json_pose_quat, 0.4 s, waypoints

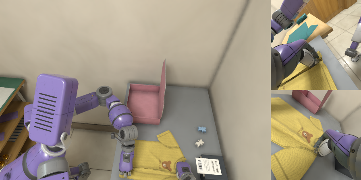R 632 -247 15, 1 1 -100, 46 89 1, 0, tips 12 46 121, 19 58 125, 4 59 124, -12 53 122. L 386 -121 15, 0 -1 -100, 46 89 -1, 0, tips 16 -43 122, 22 -57 125, 4 -55 124, -12 -53 122. Base. Camera 307 -447 1002, 26 62 -74, 93 -37 1
{"right": {"position": [0.632, -0.247, 0.015], "rotation": [0.003, 0.239, 0.971, 0.006], "gripper": 0.000, "thumb": [0.012, 0.046, 0.121], "index": [0.019, 0.058, 0.125], "middle": [0.004, 0.059, 0.124], "ring": [-0.012, 0.053, 0.122]}, "left": {"position": [0.386, -0.121, 0.015], "rotation": [0.001, 0.234, 0.972, -0.004], "gripper": 0.000, "thumb": [0.016, -0.043, 0.122], "index": [0.022, -0.057, 0.125], "middle": [0.004, -0.055, 0.124], "ring": [-0.012, -0.053, 0.122]}, "base": [0.000, 0.000, 0.000]}

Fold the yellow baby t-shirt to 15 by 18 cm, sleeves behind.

{"right": {"position": [0.633, -0.248, 0.029], "rotation": [0.001, 0.239, 0.971, 0.000], "thumb": [0.020, 0.076, 0.103], "index": [0.020, 0.035, 0.115], "middle": [0.005, 0.048, 0.119], "ring": [-0.012, 0.054, 0.122]}, "left": {"position": [0.386, -0.120, 0.031], "rotation": [0.002, 0.238, 0.971, 0.000], "thumb": [0.021, -0.077, 0.102], "index": [0.020, -0.035, 0.114], "middle": [0.005, -0.047, 0.120]}}
